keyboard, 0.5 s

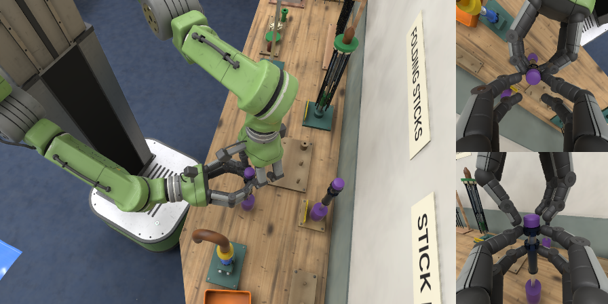R 30 655 303, 99 4 15, 15 0 -99, 23, tips 18 -19 146, 18 20 146, -18 15 145, -18 -15 145. L 53 612 310, 1 100 0, -42 0 91, 32, tips 19 24 147, 18 -24 147, -18 -24 146, -18 24 146. Base. Camera 832, -2 87 50, 100 2 0

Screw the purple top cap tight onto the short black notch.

R> x15 L> a16 w9 q62
